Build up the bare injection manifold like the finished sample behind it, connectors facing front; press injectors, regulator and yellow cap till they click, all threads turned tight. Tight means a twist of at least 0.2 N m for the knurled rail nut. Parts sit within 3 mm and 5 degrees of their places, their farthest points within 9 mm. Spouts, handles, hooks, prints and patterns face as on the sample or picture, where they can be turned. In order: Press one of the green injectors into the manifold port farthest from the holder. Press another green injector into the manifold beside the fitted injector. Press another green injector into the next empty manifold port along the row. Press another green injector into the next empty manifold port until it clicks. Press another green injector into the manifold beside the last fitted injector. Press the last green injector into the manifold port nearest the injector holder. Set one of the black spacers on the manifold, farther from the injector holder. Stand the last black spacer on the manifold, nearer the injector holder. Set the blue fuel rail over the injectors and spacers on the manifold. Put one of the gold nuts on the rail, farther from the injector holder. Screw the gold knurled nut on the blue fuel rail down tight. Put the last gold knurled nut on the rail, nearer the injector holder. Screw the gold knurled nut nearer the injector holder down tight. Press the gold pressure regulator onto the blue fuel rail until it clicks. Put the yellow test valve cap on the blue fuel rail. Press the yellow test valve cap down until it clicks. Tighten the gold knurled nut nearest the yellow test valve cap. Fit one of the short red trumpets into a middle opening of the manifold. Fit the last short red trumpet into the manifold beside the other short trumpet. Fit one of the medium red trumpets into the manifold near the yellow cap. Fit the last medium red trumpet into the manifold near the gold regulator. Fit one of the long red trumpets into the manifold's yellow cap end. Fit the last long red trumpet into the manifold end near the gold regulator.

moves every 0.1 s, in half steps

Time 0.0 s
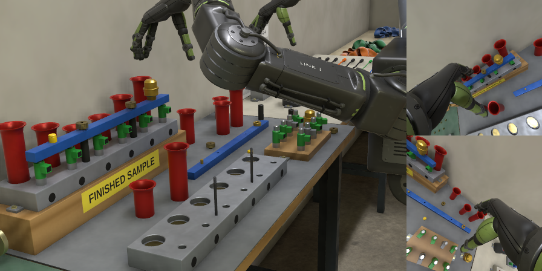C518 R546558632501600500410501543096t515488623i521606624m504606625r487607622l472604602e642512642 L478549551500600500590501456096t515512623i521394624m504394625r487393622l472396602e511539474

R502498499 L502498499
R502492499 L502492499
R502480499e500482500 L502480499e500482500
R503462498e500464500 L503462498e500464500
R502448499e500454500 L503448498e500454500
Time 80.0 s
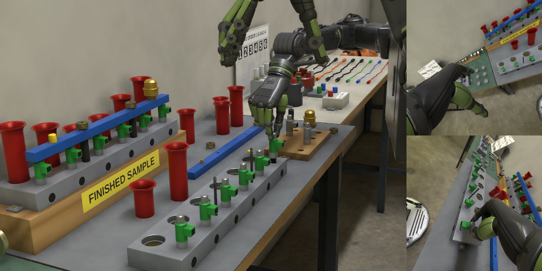C518 R539603561501600499438500422003t515533624i516557625m507545563r490542556l478542551e603555637 L523531427500600500597500476096t515512623i521394624m504394625r487393622l472396602e565541378

R503518501
R500508500
hold
hold
hold
R503502501499500498500
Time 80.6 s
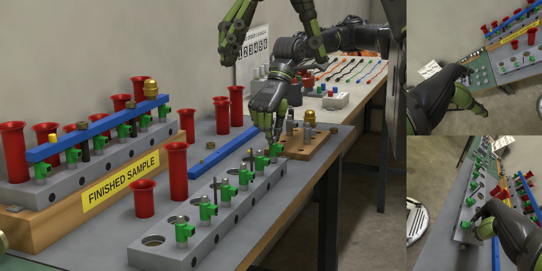C518 R538605561501600499438500422003t515533624i516557625m507545563r490542556l478542551e603556637 L523531427500600500597500476096t515512623i521394624m504394625r487393622l472396602e565541378

R503508501
R501512502
R501516502
R503524501
R503530503
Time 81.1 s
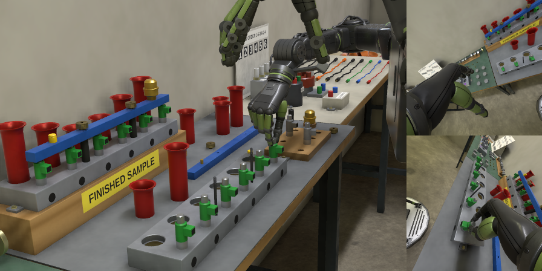C518 R538606561501600498438499422003t515533624i516556625m507545563r490542556l478542551e603556637 L523531427499600500597501476096t515512623i521394624m504394625r487393622l472396602e565541378

R503536503
R503538503
R503538503t501508498i501494498m500500501l500500501
Rt501507498m500499503r500500502l501499502
R504538505
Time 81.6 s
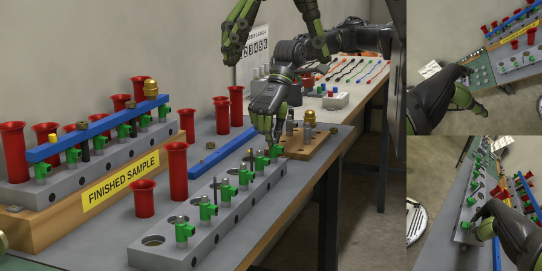C518 R538606561500600499437499422004t514531624i516555625m507545564r490542557l478541551e603557637 L523531427499600500597501476096t515512623i521394624m504394625r487393622l472396602e565541378

Rt501508499m500499503r500499503l501499503
R504536505
R504526505
R504516505
R504508505
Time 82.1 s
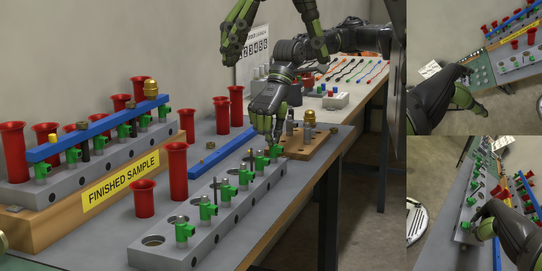C518 R538606561501600499438500422003t515531624i516555625m507544567r490541560l479540554e603557637 L523531427500600500597501476096t515512623i521394624m504394625r487393622l472396602e565542378

R503504503t501506499i501496499m500500501
R503502503t500502499i500498499
Rt500498500i500500499m500500499
R503502501t500496500i500502500m500500499
R503500501t500495500i500504500
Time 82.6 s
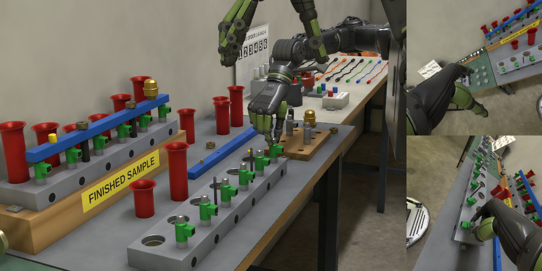C518 R538606561502600499438500422006t515530624i516558625m507544567r490541560l479540554e603556637 L523531427500600500597500476096t515512623i521394624m504394625r487393622l472396602e565541378

Rt500492500i499511500m500500502r500500502l500500502
Rt500497500i498512500m500501504r500500503l500498503
Ri499508500r500501503
Ri500502500m500500502r500500502l501499503
R503496501i500499500m499500502r500500502
